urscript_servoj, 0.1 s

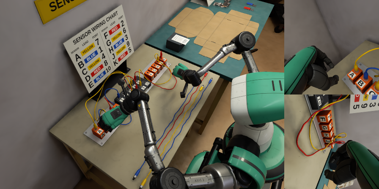R joints 145 38 -117 122 -114 103 -122, 513 -212 962, 0 -73 -69, 100 -1 1, 10, tips 15 29 124, 15 65 125, 7 43 74, -10 40 66, -22 39 60. L joints 132 49 -99 95 58 -103 111, 638 319 1024, 32 6 -94, -31 -93 -17, 10, tips 15 -29 124, 15 -65 125, 7 -43 73, -10 -40 66, -21 -40 59. Torso joints 132. Base. Camera 262 622 1805, 33 -53 -78, -84 -55 2
servoj([2.5393, 0.6559, -2.0365, 2.1238, -1.9878, 1.8024, -2.1212]) # right
rq_move(228) # right
set_thumb([0.015, 0.029, 0.124]) # right
set_index([0.015, 0.065, 0.125]) # right
set_middle([0.007, 0.043, 0.074]) # right
set_ring([-0.010, 0.040, 0.066]) # right
set_little([-0.022, 0.039, 0.060]) # right
servoj([2.3115, 0.8634, -1.7318, 1.6534, 1.0042, -1.7977, 1.9315]) # left
rq_move(228) # left
set_thumb([0.015, -0.029, 0.124]) # left
set_index([0.015, -0.065, 0.125]) # left
set_middle([0.007, -0.043, 0.073]) # left
set_ring([-0.010, -0.040, 0.066]) # left
set_little([-0.021, -0.040, 0.059]) # left
set_torso([0.132])
set_base([0.000, 0.000, 0.0000])

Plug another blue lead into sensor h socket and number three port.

servoj([2.5410, 0.6566, -2.0357, 2.1240, -1.9872, 1.8030, -2.1222]) # right
set_thumb([0.015, 0.028, 0.124]) # right
set_ring([-0.010, 0.040, 0.065]) # right
servoj([2.3397, 0.9143, -1.7693, 1.7128, 0.9921, -1.7847, 1.7662]) # left
set_middle([0.007, -0.043, 0.074]) # left
set_ring([-0.010, -0.040, 0.065]) # left
set_little([-0.021, -0.039, 0.060]) # left
